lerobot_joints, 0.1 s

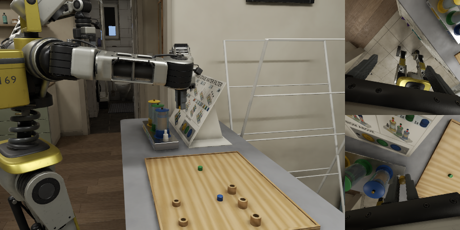R joints 80 45 -73 92 -97 100 46, 487 -235 175, 0 -1 -100, -3 -100 1, 15. L joints 136 49 -101 117 127 -99 68, 320 180 361, 0 0 -100, 0 -100 0, 110. Torso joints 474. Base. Camera -294 -958 414, 69 68 -25, 70 -71 0
{"right_j1.pos": 80.3, "right_j2.pos": 45.1, "right_j3.pos": -73.2, "right_j4.pos": 91.5, "right_j5.pos": -97.0, "right_j6.pos": 100.2, "right_j7.pos": 46.5, "right_grip.pos": 14, "left_j1.pos": 135.9, "left_j2.pos": 49.4, "left_j3.pos": -100.8, "left_j4.pos": 117.0, "left_j5.pos": 127.4, "left_j6.pos": -98.5, "left_j7.pos": 67.7, "left_grip.pos": 100, "t1.pos": 474.1, "forward.pos": 0.0, "left.pos": 0.0, "turn_left.pos": 0.0}

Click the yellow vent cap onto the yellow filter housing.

{"right_j1.pos": 82.4, "right_j2.pos": 36.0, "right_j3.pos": -73.8, "right_j4.pos": 86.4, "right_j5.pos": -97.3, "right_j6.pos": 101.4, "right_j7.pos": 43.8, "right_grip.pos": 0, "left_j1.pos": 135.9, "left_j2.pos": 49.4, "left_j3.pos": -100.8, "left_j4.pos": 117.1, "left_j5.pos": 127.4, "left_j6.pos": -98.5, "left_j7.pos": 67.7, "left_grip.pos": 100, "t1.pos": 474.1, "forward.pos": 0.0, "left.pos": 0.0, "turn_left.pos": 0.0}
